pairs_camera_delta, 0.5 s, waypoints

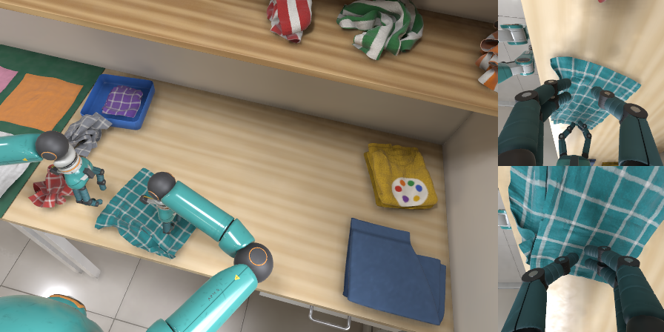R -235 173 1083, -6 52 85, 19 -83 53, 8, tips 0 -12 143, 12 13 145, -12 13 145. L -450 82 1041, 13 57 81, 21 -82 53, 29, tips 0 24 145, 12 -23 146, -12 -22 147. Base. Camera 1842, 6 -53 -84

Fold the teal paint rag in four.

R: position x=-3 y=+9 z=+17 rotation rx=+0.3 ry=+0.0 rz=+0.0 grip=+4 thumb thumb_x=+0 thumb_y=-2 thumb_z=+1 index index_x=+0 index_y=+1 index_z=+1 middle middle_x=+0 middle_y=+1 middle_z=+1 | L: position x=-2 y=-7 z=+1 rotation rx=-0.2 ry=+0.5 rz=-0.3 grip=-1 thumb thumb_x=+0 thumb_y=+0 thumb_z=+0 index index_x=+0 index_y=+0 index_z=+0 middle middle_x=+0 middle_y=+0 middle_z=+0
